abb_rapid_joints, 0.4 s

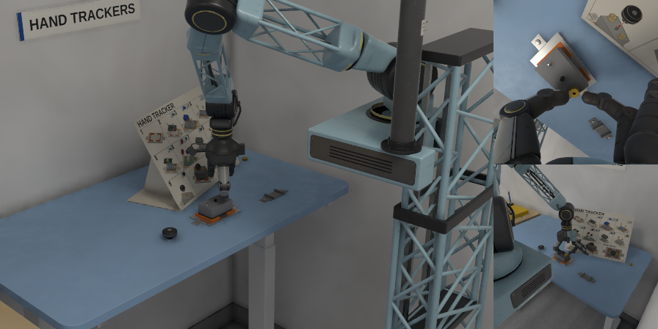R joints -55 64 -49 124 88 43 -14, 552 115 910, 0 0 -100, 71 -70 0, 20, tips 0 -23 157, 30 124 157, 0 21 160, -30 125 157. Torso joints 692. Base. Camera -758 1565 1791, 60 -71 -38, -77 -64 0
MoveAbsJ [-55.2,64.3,-49.2,124.4,88.0,43.3,-13.9], vmax, fine, tool0;
g_MoveTo 20.5;
Set_thumb [0.0,-23.2,157.4];
Set_index [30.3,124.2,157.5];
Set_middle [0.0,20.5,160.1];
Set_ring [-30.3,124.9,156.9];
Set_torso [692.1];
Set_base [0.0,0.0,0.0];

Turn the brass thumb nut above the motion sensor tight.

MoveAbsJ [-54.5,63.9,-48.1,124.1,87.7,42.2,-40.8], vmax, fine, tool0;
g_MoveTo 19.9;
Set_thumb [0.0,-23.6,157.5];
Set_index [30.3,123.9,157.7];
Set_middle [0.0,20.1,160.0];
Set_ring [-30.3,124.5,157.1];
